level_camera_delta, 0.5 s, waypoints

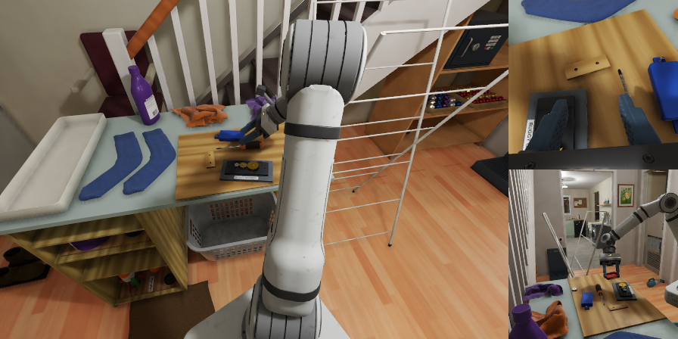R -35 455 621, -76 65 4, 5 0 100, 53. Camera 567, 0 70 71, 100 0 0

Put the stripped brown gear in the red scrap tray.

R524514438499499500493
